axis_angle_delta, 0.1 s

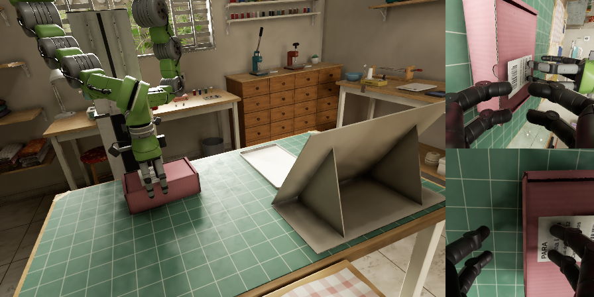R 621 28 84, -1 0 -100, -100 -1 1, 74, tips 19 -45 147, 18 45 146, -18 46 147, -18 -45 147. L 464 26 119, 85 0 -53, 53 1 85, 16, tips 18 16 130, 18 -16 131, -18 -16 131, -18 16 130. Base. Camera 1274 -6 453, -85 33 -41, 40 91 -9

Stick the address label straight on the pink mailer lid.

right position: -0.1 -0.1 0.6; rotation: -0.10 -0.99 -0.08 0.9; gripper: 5.4; thumb: 0.0 1.2 0.0; index: 0.0 -1.2 0.0; middle: 0.0 -1.2 0.0; ring: 0.0 1.2 0.0
left position: -0.7 3.5 0.8; rotation: -0.04 1.00 0.00 1.5; gripper: 1.6; thumb: 0.0 -0.1 0.0; index: 0.0 0.0 0.0; middle: 0.0 0.0 0.0; ring: 0.0 0.0 0.0
base: 0.0 0.0 0.0
